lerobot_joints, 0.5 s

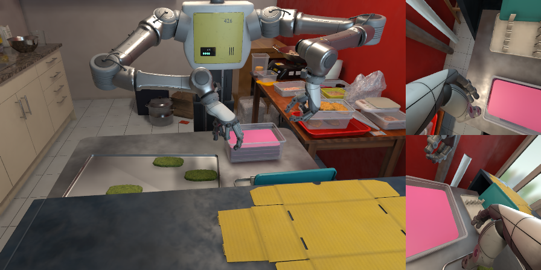R joints 61 45 -80 124 34 -60 58, 545 -6 102, 1 1 -100, 72 69 1, 77, tips 11 4 134, 26 97 135, 7 97 135, -11 43 71. L joints 59 76 -63 131 94 -82 119, 462 245 163, -47 -55 -69, -39 -58 72, 16, tips 16 -35 135, 26 -67 135, 7 -67 136, -11 -44 71. Torso joints 840. Base. Camera 1420 -132 614, -87 4 -48, 5 100 -1
{"right_j1.pos": 60.8, "right_j2.pos": 44.7, "right_j3.pos": -79.9, "right_j4.pos": 124.3, "right_j5.pos": 33.6, "right_j6.pos": -60.4, "right_j7.pos": 58.4, "right_grip.pos": 74, "right_thumb_x.pos": 11.0, "right_thumb_y.pos": 4.3, "right_thumb_z.pos": 134.2, "right_index_x.pos": 25.7, "right_index_y.pos": 97.4, "right_index_z.pos": 135.3, "right_middle_x.pos": 7.2, "right_middle_y.pos": 97.4, "right_middle_z.pos": 135.3, "right_ring_x.pos": -10.6, "right_ring_y.pos": 43.4, "right_ring_z.pos": 71.5, "left_j1.pos": 58.5, "left_j2.pos": 76.5, "left_j3.pos": -62.7, "left_j4.pos": 131.1, "left_j5.pos": 93.8, "left_j6.pos": -82.4, "left_j7.pos": 118.9, "left_grip.pos": 16, "left_thumb_x.pos": 15.9, "left_thumb_y.pos": -34.7, "left_thumb_z.pos": 134.6, "left_index_x.pos": 25.7, "left_index_y.pos": -66.7, "left_index_z.pos": 135.5, "left_middle_x.pos": 6.9, "left_middle_y.pos": -67.2, "left_middle_z.pos": 135.7, "left_ring_x.pos": -10.8, "left_ring_y.pos": -43.6, "left_ring_z.pos": 70.9, "t1.pos": 840.4, "forward.pos": 0.0, "left.pos": 0.0, "turn_left.pos": 0.0}

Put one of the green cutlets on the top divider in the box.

{"right_j1.pos": 55.9, "right_j2.pos": 44.5, "right_j3.pos": -76.3, "right_j4.pos": 121.7, "right_j5.pos": 26.4, "right_j6.pos": -71.8, "right_j7.pos": 73.6, "right_grip.pos": 74, "right_thumb_x.pos": 10.8, "right_thumb_y.pos": 4.4, "right_thumb_z.pos": 134.2, "right_index_x.pos": 25.7, "right_index_y.pos": 97.0, "right_index_z.pos": 135.3, "right_middle_x.pos": 7.1, "right_middle_y.pos": 97.0, "right_middle_z.pos": 135.3, "right_ring_x.pos": -10.6, "right_ring_y.pos": 43.5, "right_ring_z.pos": 71.5, "left_j1.pos": 58.6, "left_j2.pos": 76.5, "left_j3.pos": -62.7, "left_j4.pos": 131.1, "left_j5.pos": 93.9, "left_j6.pos": -82.5, "left_j7.pos": 118.9, "left_grip.pos": 16, "left_thumb_x.pos": 16.3, "left_thumb_y.pos": -34.7, "left_thumb_z.pos": 134.7, "left_index_x.pos": 25.6, "left_index_y.pos": -66.8, "left_index_z.pos": 135.5, "left_middle_x.pos": 7.5, "left_middle_y.pos": -67.3, "left_middle_z.pos": 135.7, "left_ring_x.pos": -10.8, "left_ring_y.pos": -43.6, "left_ring_z.pos": 70.7, "t1.pos": 840.3, "forward.pos": -0.1, "left.pos": -0.2, "turn_left.pos": 0.0}
